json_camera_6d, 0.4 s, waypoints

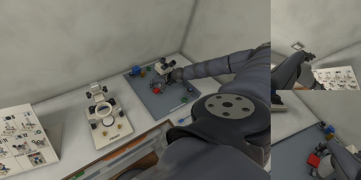R 139 -2 805, 0 64 77, -70 -55 46, 46, tips 15 16 125, 24 77 125, 6 77 125, -10 40 66, -22 39 60. L -475 -8 267, 0 64 77, 65 59 -49, 96, tips 15 12 123, 21 -106 124, 4 -106 125, -13 -107 122, -28 -104 102. Base. Head -40 50. Camera 644, 0 -64 -77
{"right": {"position": [0.139, -0.002, 0.805], "rotation": [-0.718, 0.536, -0.445, -0.696, -0.551, 0.460], "gripper": 0.046, "thumb": [0.015, 0.016, 0.125], "index": [0.024, 0.077, 0.125], "middle": [0.006, 0.077, 0.125], "ring": [-0.010, 0.040, 0.066], "little": [-0.022, 0.039, 0.060]}, "left": {"position": [-0.475, -0.008, 0.267], "rotation": [0.764, -0.497, 0.411, 0.645, 0.588, -0.487], "gripper": 0.096, "thumb": [0.015, 0.012, 0.123], "index": [0.021, -0.106, 0.124], "middle": [0.004, -0.106, 0.125], "ring": [-0.013, -0.107, 0.122], "little": [-0.028, -0.104, 0.102]}, "base": [0.000, 0.000, 0.000], "head": [-0.701, 0.880]}

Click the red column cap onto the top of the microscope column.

{"right": {"position": [0.139, -0.001, 0.805], "rotation": [-0.717, 0.536, -0.445, -0.697, -0.551, 0.460], "gripper": 0.016, "thumb": [0.015, 0.030, 0.125], "index": [0.024, 0.065, 0.125], "middle": [0.006, 0.066, 0.125], "ring": [-0.010, 0.040, 0.066], "little": [-0.021, 0.039, 0.060]}, "left": {"position": [-0.475, -0.008, 0.267], "rotation": [0.764, -0.497, 0.411, 0.645, 0.588, -0.487], "gripper": 0.096, "thumb": [0.015, 0.012, 0.123], "index": [0.021, -0.106, 0.124], "middle": [0.004, -0.106, 0.125], "ring": [-0.013, -0.107, 0.122], "little": [-0.028, -0.104, 0.102]}, "base": [0.000, 0.000, 0.000], "head": [-0.700, 0.877]}
